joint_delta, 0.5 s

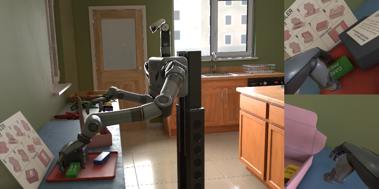R joints -18 28 -10 133 15 -47 36, 506 -222 930, 36 37 -86, 93 -12 34, 52, tips 17 12 124, 27 81 125, 6 81 125, -16 81 121. L joints 32 49 -28 67 59 -49 -3, 685 417 837, -1 0 -100, -98 19 1, 70, tips 17 -4 124, 27 -90 125, 6 -90 125, -16 -90 121. Torso joints 679. Base. Camera 720 1641 1351, -29 -94 -16, -95 30 -4

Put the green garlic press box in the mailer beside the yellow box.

R500500500500500500500499t500500500i500499500m500500500r500500500 L500491496486495511499499t501500500i500500500m500500500r500500500 B500500500
